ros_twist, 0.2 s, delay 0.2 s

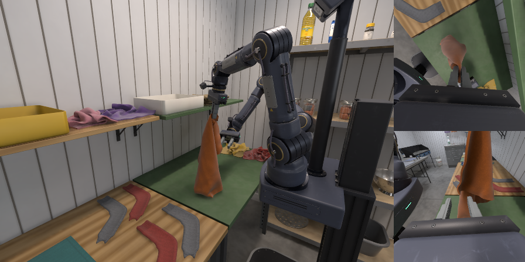R 401 17 233, -14 94 -32, 99 15 0, 38. L 428 100 409, 18 -1 -98, 84 -53 15, 6. Base. Camera -39 904 585, 56 -79 -27, -82 -58 1

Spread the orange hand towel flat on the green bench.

right_twist: {linear: {x: -0.007, y: 0.070, z: -0.009}, angular: {x: 0.08, y: 0.02, z: 0.02}}
right_gripper: {position: 0.035}
left_twist: {linear: {x: 0.001, y: -0.002, z: 0.000}, angular: {x: 0.00, y: 0.00, z: 0.00}}
left_gripper: {position: 0.006}
cmd_vel: {linear: {x: 0.000, y: 0.000}, angular: {z: 0.00}}
